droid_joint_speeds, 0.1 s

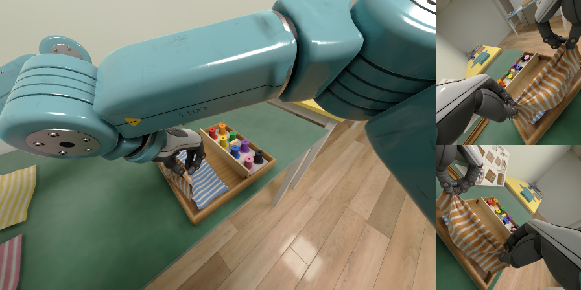R joints 135 -12 -93 93 -85 110 -38, 434 70 940, 0 0 -100, 74 -67 0, 0, tips 17 38 124, 22 53 123, 5 48 118. L joints 105 49 -68 94 100 -75 -16, 583 187 941, 0 0 -100, -48 88 0, 0, tips 18 -40 124, 21 -55 124, 5 -47 118. Torso joints 142. Base. Head 0 42. Camera 230 0 1198, 74 0 -67, 0 -100 0

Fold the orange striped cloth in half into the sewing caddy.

[-0.04, 0.34, -0.08, 0.23, -0.11, -0.06, -0.11, 1.00, 0.000, 0.000, 0.000, 0.000, 0.000, 0.000, 0.000, 0.000, 0.000, 0.02, -0.34, -0.04, -0.27, -0.12, 0.03, 0.04, 1.00, 0.000, 0.000, 0.000, 0.000, 0.000, 0.000, 0.000, 0.000, 0.000, 0.000, 0.000, 0.000, 0.00, 0.00, 0.00]
